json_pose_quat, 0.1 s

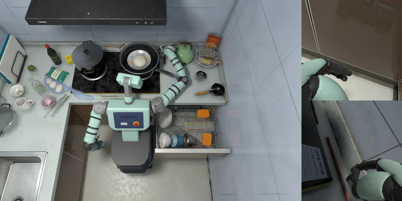R 772 -282 829, 28 -7 -96, 84 50 21, 0, tips 28 66 79, 24 92 102, 5 34 54. L 34 389 350, 79 8 -61, 48 -70 53, 81, tips 13 10 103, 18 -89 104, 3 -89 105. Base. Camera -484 -166 2390, 42 0 -91, 0 -100 0
{"right": {"position": [0.772, -0.282, 0.829], "rotation": [0.138, 0.497, 0.856, 0.042], "gripper": 0.000, "thumb": [0.028, 0.066, 0.079], "index": [0.024, 0.092, 0.102], "middle": [0.005, 0.034, 0.054]}, "left": {"position": [0.034, 0.389, 0.350], "rotation": [0.138, 0.821, 0.364, 0.417], "gripper": 0.081, "thumb": [0.013, 0.010, 0.103], "index": [0.018, -0.089, 0.104], "middle": [0.003, -0.089, 0.105]}, "base": [0.000, 0.000, 0.000]}

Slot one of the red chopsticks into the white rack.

{"right": {"position": [0.775, -0.277, 0.837], "rotation": [0.146, 0.493, 0.857, 0.046], "thumb": [0.028, 0.066, 0.080], "index": [0.024, 0.091, 0.102], "middle": [0.005, 0.033, 0.054]}, "left": {"position": [0.034, 0.389, 0.349]}}
